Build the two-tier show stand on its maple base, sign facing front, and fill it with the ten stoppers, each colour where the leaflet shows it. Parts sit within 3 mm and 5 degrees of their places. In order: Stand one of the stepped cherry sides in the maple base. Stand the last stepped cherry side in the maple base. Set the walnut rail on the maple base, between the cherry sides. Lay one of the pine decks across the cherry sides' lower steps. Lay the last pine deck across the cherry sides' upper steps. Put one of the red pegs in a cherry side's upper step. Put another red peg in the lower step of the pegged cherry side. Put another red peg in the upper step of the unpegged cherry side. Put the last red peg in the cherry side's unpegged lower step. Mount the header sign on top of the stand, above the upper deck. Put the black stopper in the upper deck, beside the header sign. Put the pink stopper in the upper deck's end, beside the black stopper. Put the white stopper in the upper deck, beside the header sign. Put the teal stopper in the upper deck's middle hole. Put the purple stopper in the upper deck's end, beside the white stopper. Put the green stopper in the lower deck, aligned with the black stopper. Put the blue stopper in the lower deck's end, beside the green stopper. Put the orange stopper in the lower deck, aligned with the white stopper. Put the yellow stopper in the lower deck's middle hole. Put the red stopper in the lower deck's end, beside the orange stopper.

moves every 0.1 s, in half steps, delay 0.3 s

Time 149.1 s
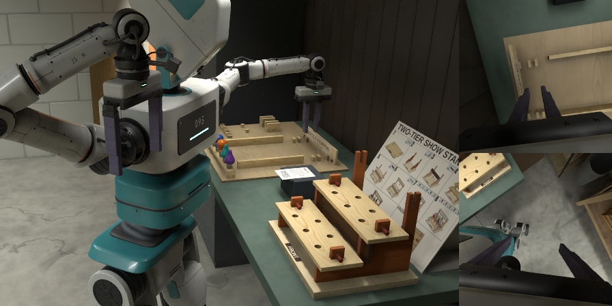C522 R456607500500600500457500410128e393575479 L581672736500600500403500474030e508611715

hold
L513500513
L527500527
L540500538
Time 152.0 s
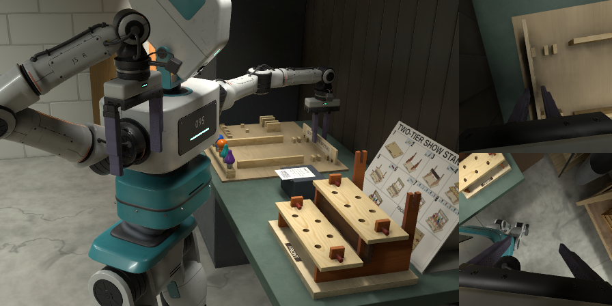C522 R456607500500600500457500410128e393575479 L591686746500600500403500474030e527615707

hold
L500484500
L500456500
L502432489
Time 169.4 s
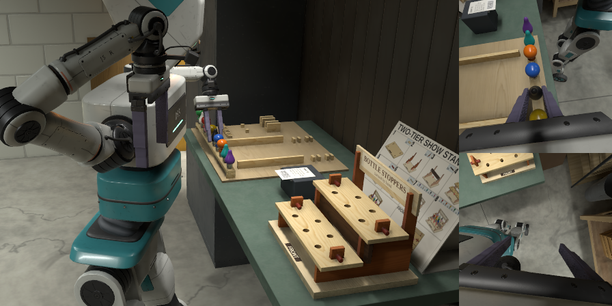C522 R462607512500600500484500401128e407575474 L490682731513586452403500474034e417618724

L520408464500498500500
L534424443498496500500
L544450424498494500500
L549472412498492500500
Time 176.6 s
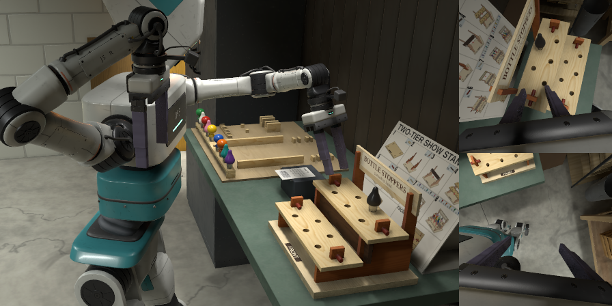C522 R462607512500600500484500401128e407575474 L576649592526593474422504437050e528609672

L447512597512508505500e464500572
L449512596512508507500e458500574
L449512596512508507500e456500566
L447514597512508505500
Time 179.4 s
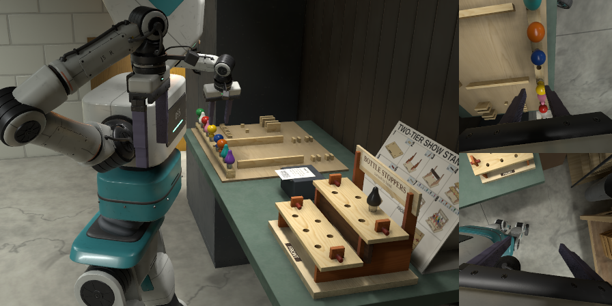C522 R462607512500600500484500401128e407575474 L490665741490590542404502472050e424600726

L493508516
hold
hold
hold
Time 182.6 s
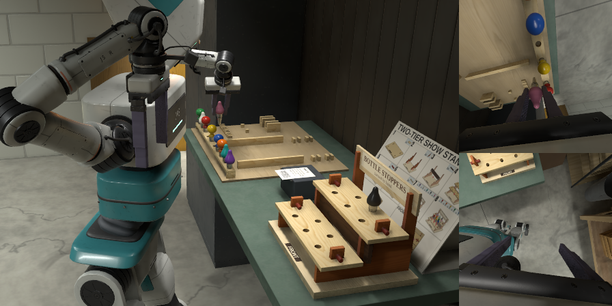C522 R462607512500600500483500401128e407575474 L495660753494587549401500487034e425596725

L583488425497530495500e565522515
L578488422497532495500e567528513
L573488419499534494500
L570486414499534494500
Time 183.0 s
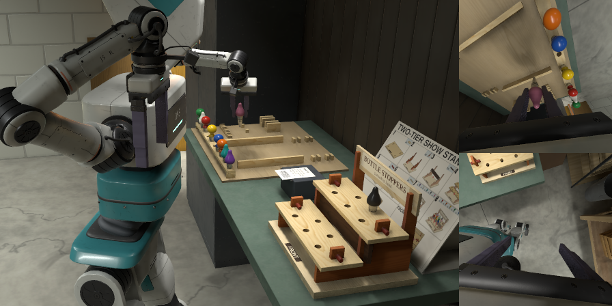C522 R462607512500600500484500401128e407575474 L515658738508587548401503510034e439601730

L565488411499532494500
L561486410499532494500
L556486407499532494500
L551486404501532496500
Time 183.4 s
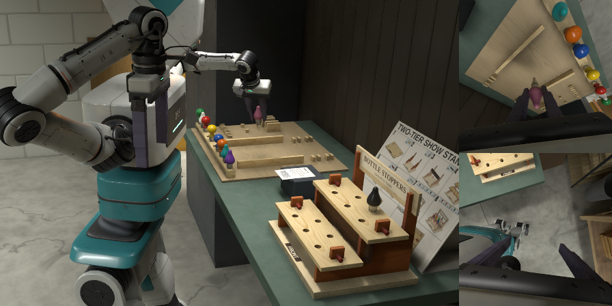C522 R462607512500600500484500401128e407575474 L532655720523588543406507535034e455607732

L548486400501532496500
L544486399501532496500
L540486398501532496500
L537486397501530498500e584512455
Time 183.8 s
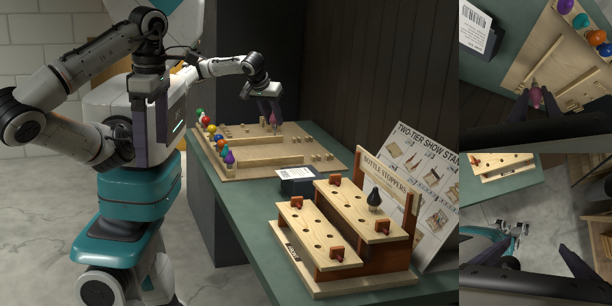C522 R462607512500600500484500401128e407575474 L543652702534587536416511554034e473614730

L535486395503530497500e577488453
L530486394503530497500e569472453
Re500502500 L527486395502530500500e561462453
L526486393502530500500e554454450
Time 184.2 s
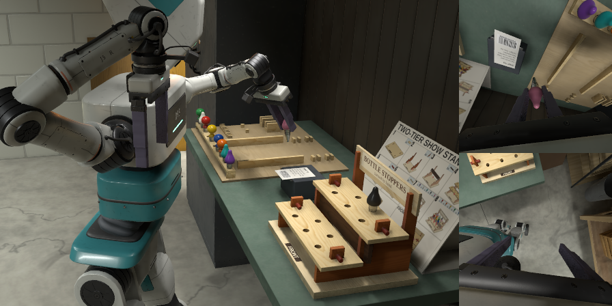C522 R462607512500600500484500401128e407575474 L553649679544585528432512573034e493619721

L524486394502528500500e549448447
L522488394502528500500e546456442
L520486393502528500500e545472438
L520486393502528500500e544482432
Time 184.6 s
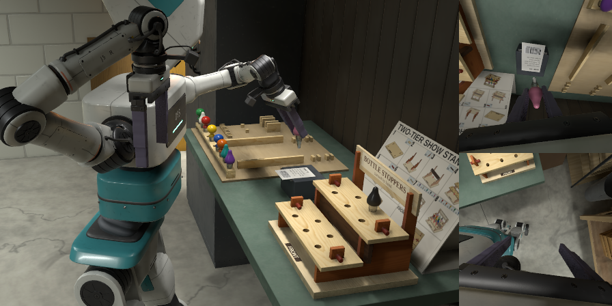C522 R462607512500600500484500401128e407575474 L560646656550584520451510586034e508611710

L520486393502528500500
L520486393504528499500
L518486393502528500500
L518488393502528501500
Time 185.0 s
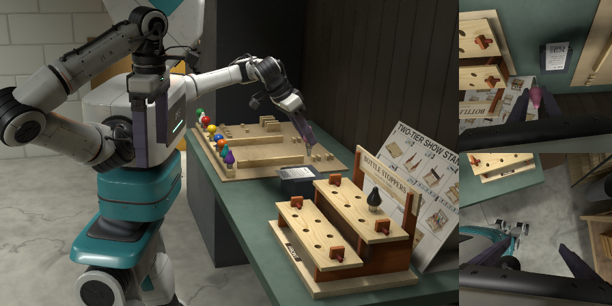C522 R462607512500600500484500401128e407575474 L565643629554584509473507596034e519603695

L520490393502530501500
L520494393502528500500
L522502392502528500500
L522508394502530501500
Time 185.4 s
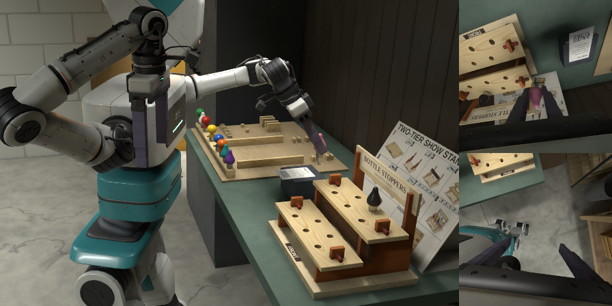C522 R462607512500600500484500401128e407575474 L570640605554584500494504600034e526601677

L525512396500528502500
L527514395500528500500e499502426
L529514397500530500500
L531512396500530500500
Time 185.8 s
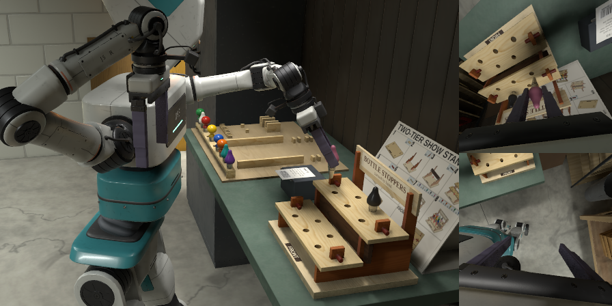C522 R462607512500600499484500401128e407575474 L574640584552585492513501599034e529600659

L533516398500528500500
L532518410500526500500
L527520432500520498500
L519516459498514499500
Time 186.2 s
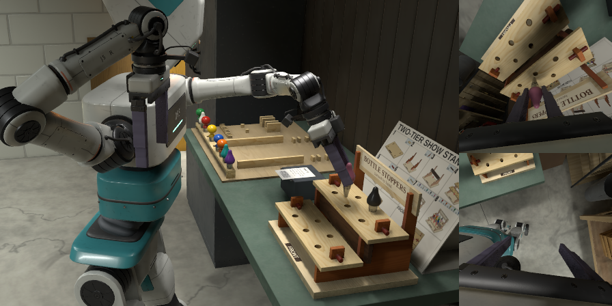C522 R462607512500600499484500401128e407575474 L580643557547587482537500593034e528601640

L510508483498506499500
hold
hold
hold
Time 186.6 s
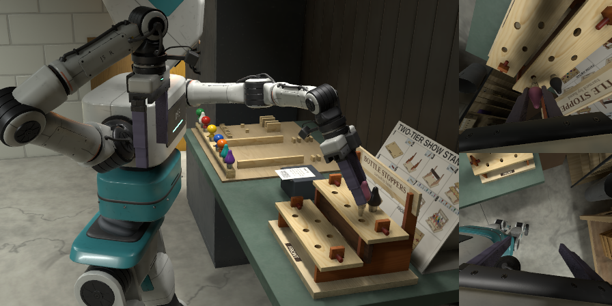C522 R462607511500600500484500401128e407575474 L586647542543587475551500586034e523604624

L500508500501500496500
L500518502502500491500
L500526502503500493500
L500528500
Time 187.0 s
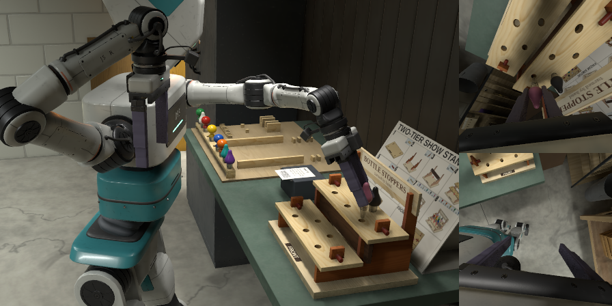C522 R462607511500600500484500401128e407575474 L587648541543586474551500586034e523604624

L500526500
L500520500
L500512502
L502508501
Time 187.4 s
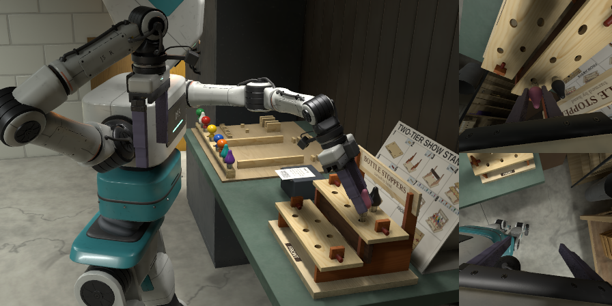C522 R462607512500600500484500401128e407575474 L586653541547585475551496586034e524607626

hold
hold
hold
L502502501500500500516
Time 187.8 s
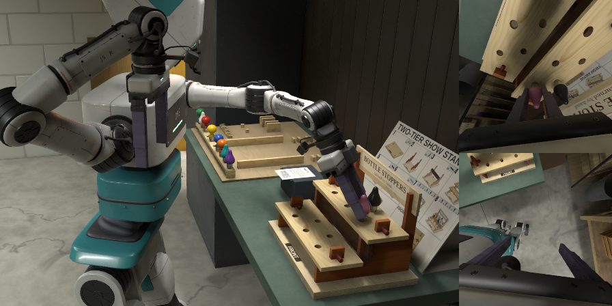C522 R462607511500600500484500401128e407575474 L586656541547585475552497586034e525609626

hold
hold
hold
L491486504
L477462514502498500500
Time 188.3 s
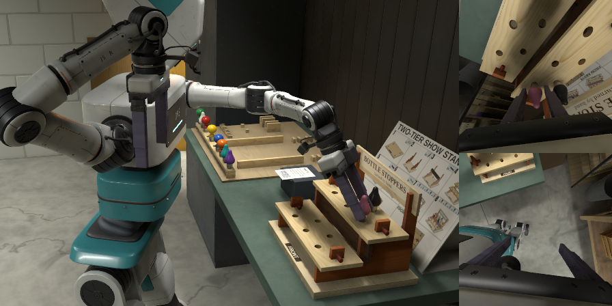C522 R462607512500600500484500401128e407575474 L587656542546585475552497586050e525609626

L466454537500492500500e513470544
L458462567500484500500e518470568
L458480592500478502500
L463498603500474502500
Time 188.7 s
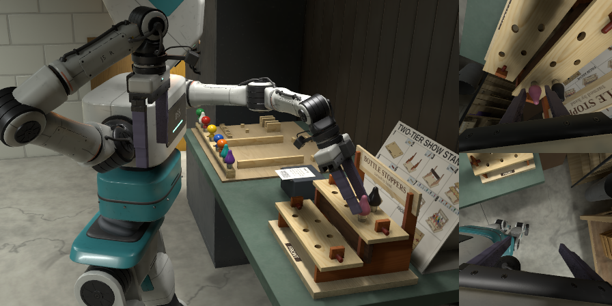C522 R462607511500600500484500401128e407575474 L583651544547585476550497586050e525607628

L468508608500470502500
L470512610501468504500
L473512611501470504500
L475512613503470503500
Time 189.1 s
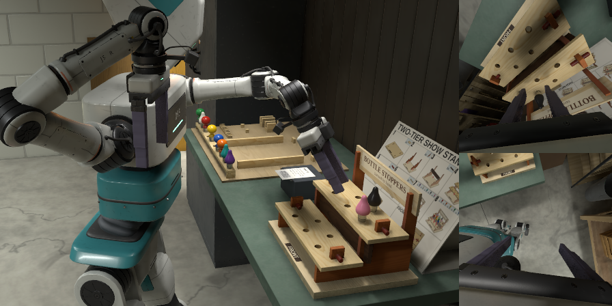C522 R462607512500600500484500401128e407575474 L574647564551584484535497594050e529603646

L475510613502470501500e491498576
L477510612500470502500e487498575
L480510614501468504500
L480512614501468504500
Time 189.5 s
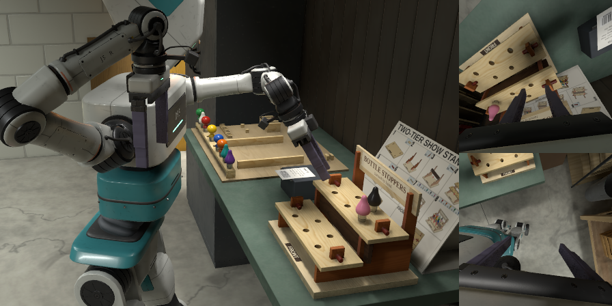C522 R462607512500600500484500401128e407575474 L568649588553585495513498599050e529604663

L480512614500470502500
L480510614502470501500e470502573
L482510613502470501500e462484573
L481510611500470502500e456488574
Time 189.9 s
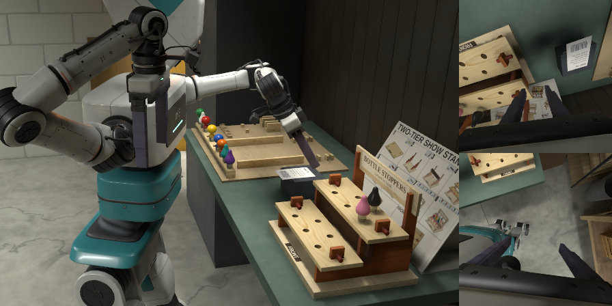C522 R462607511500600500484500401128e407575474 L564651613552585507490499599050e525605681

L481508611500470502500e453500571
L480510614500470502500
L479510612500470502500
L479508610500470502500
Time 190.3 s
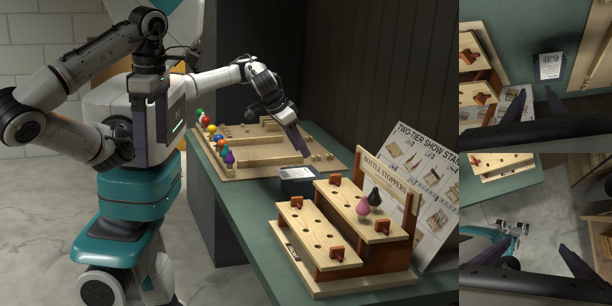C522 R462607511500600500484500401128e407575474 L559653638549585518468499595050e517604698

L477508610500470502500
L475508611500470500500
L472508609502470500500
L470508608502470501500
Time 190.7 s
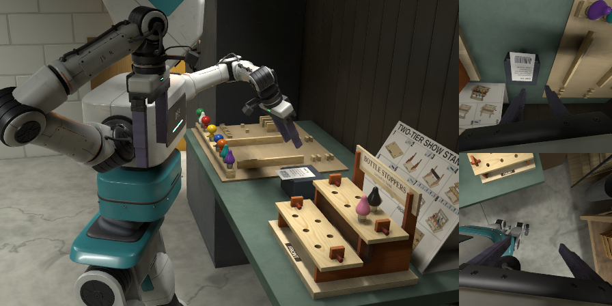C522 R462607512500600500484500401128e407575474 L555655663543586528447499585050e504607713

L470508606500470502500
L468508606500470500500
L463510605500470500500
L459510604500470500500
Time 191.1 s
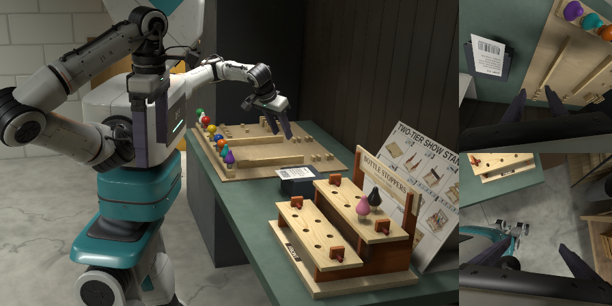C522 R462607511500600500484500401128e407575474 L548657687535586537429499571050e488610724

L456508603500470500500
L452508600500470500500
L449508598502470500500
L445508597502470500500e431510502
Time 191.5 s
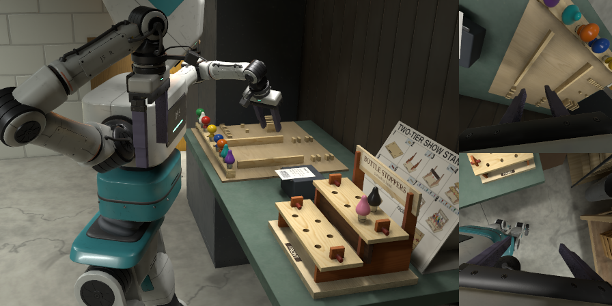C522 R462607512500600500484500401128e407575474 L541659708527586543417499555050e469613731

L440508594500472500500e432512498
L437508591500472500500e433512495
L432508588500470500500e435510493
L428508585500470500500
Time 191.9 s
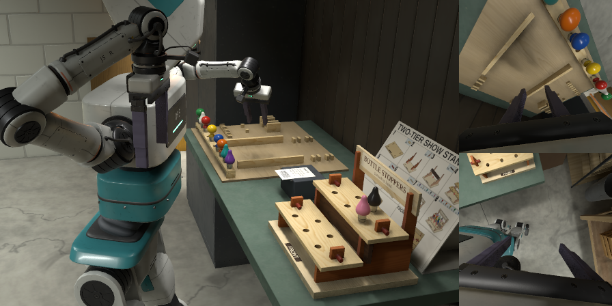C522 R462607511500600500484500401128e407575474 L527661733516586548405499532050e452615733

L425508581502472500500
L421508576502472500500
L417506573500472500500e449510483
L414506570500474500500e448508481
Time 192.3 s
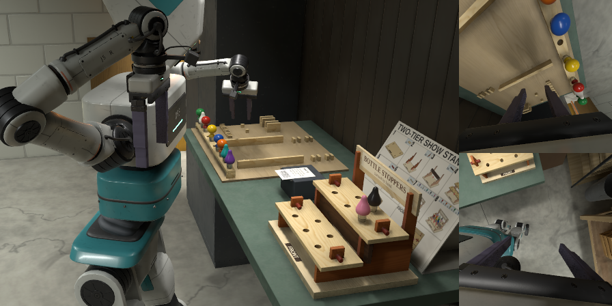C522 R462607512500600500484500401128e407575474 L512663752505587550400500510050e437617731

L413508566500474500500e448508479
L410508562500474502500e454506480
L420516554500480502500e456502480
L440522543502486500500e467504483
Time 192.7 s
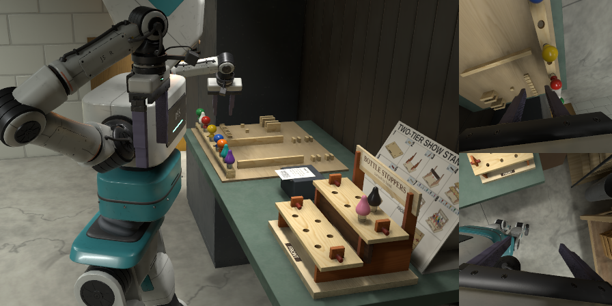C522 R462607512500600500483500401128e407575474 L495665766496587549400500492050e424619727

L463518527502490500500
L486510510
L498502500
hold
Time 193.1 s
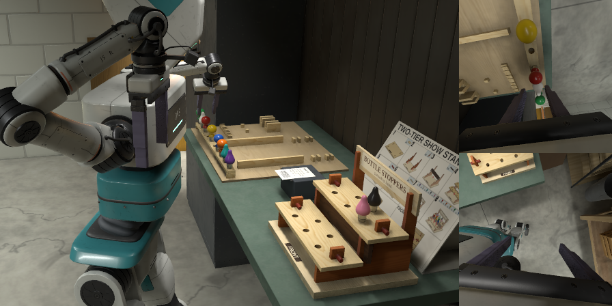C522 R462607512500600500484500401128e407575474 L477669779488587548403500475050e415620723

hold
L500500500
L500502502
L498516509
L496532517
L493540524
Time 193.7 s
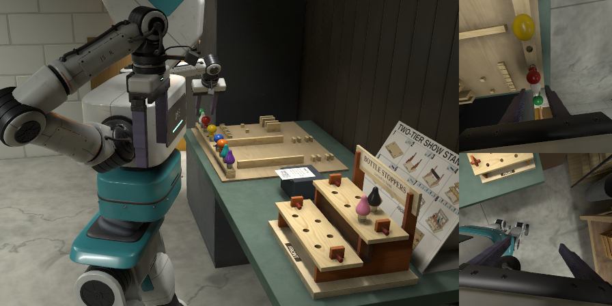C522 R462607512500600500484500401128e407575474 L476669780487587548403500474050e415620723

L493542524e502514500
L495538522
L494532518
L496518509
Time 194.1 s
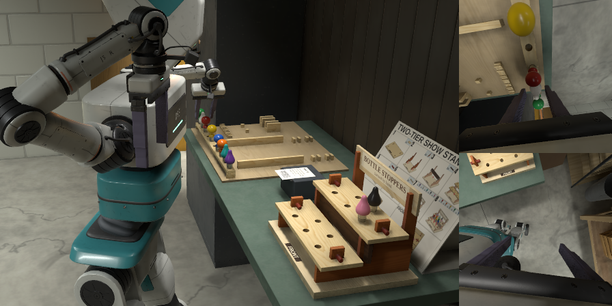C522 R462607512500600500484500401128e407575474 L475675783487587548403500474050e415620723

L499506502
hold
hold
L500500500500500500460
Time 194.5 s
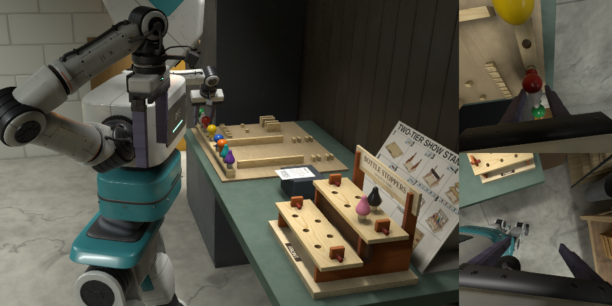C522 R462607512500600500484500401128e407575474 L474682787487587548403500474050e415622723

L500500500500500500460
L500500500500500500460
hold
hold
L500500500500500500465
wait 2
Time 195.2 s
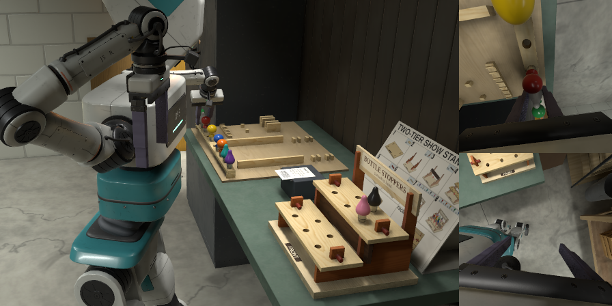C522 R462607512500600500484500401128e407575474 L474682787487587548403500474035e415622722

L500484500
L500454500
L505428497e503486503
L515410492500502500500e514486509
L539420483500508500500e526484514
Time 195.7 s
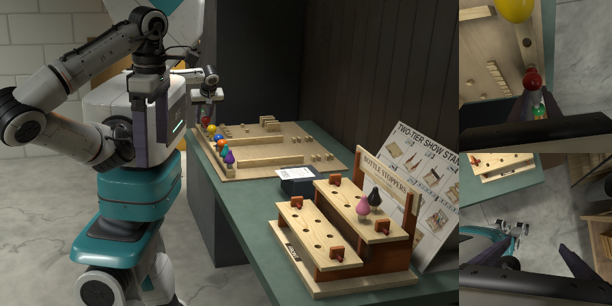C522 R462607512500600500484500401128e407575474 L474680787487587548403500474034e415622723

L572452467500514500500e542486521
L592476454500516498500e551494523
L596486446497518497500e550496521
L593490441497520497500e547496518
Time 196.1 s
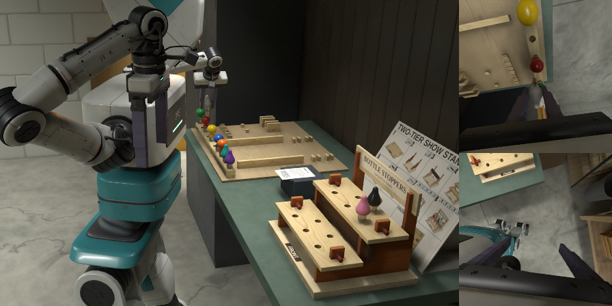C522 R462607512500600500484500401128e407575474 L481662784490587549402501478034e417618724

L590490436499522496500e549500515
L589490432497522495500e548500513
L586490428497522495500e546500512
L581488425497524495500
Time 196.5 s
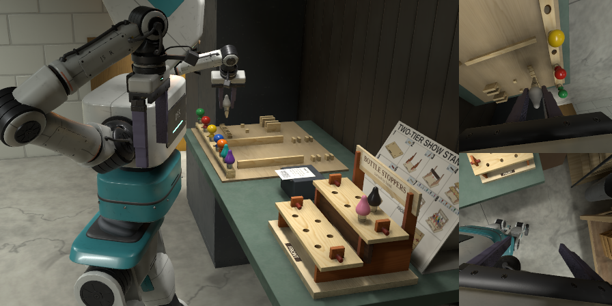C522 R462607512500600500484500401128e407575475 L499660773497587549400502491034e429617729

L576488420497524495500
L573488417496524493500
L570488414498524492500
L563488411499524494500
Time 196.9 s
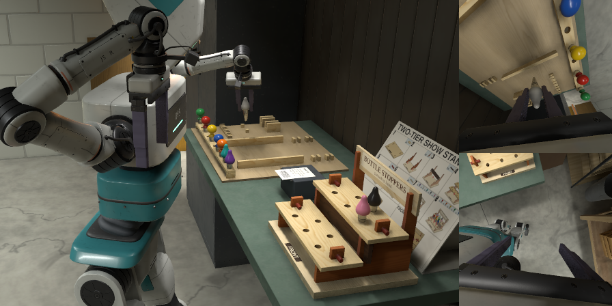C522 R462607512500600500484500401128e407575474 L518657757509588547401506508034e440617732

L560488408497524495500
L556488405497522495500
L553488403499522494500
L549488402501524494500
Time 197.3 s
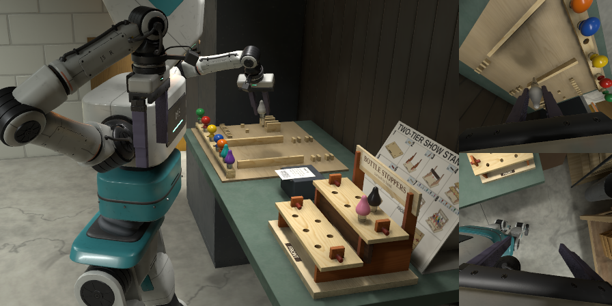C522 R462607512500600500484500401128e407575474 L534655738521588543404510526034e451615733

L544488399501524494500
L542488398499522496500
L540488398500520498500
L538486399501520496500e576488472
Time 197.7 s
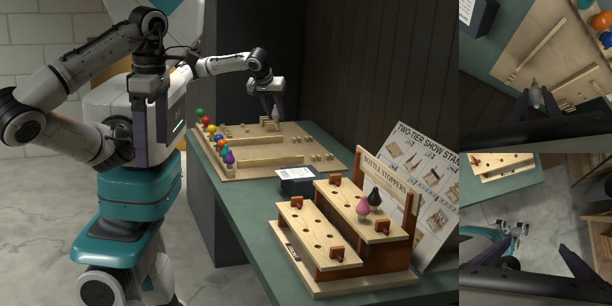C522 R462607512500600500484500401128e407575474 L547652714533587537412515545034e464613732

L533486398503520495500e575482468
L531486396503520497500
L530488394502520500500
L529490395502520500500
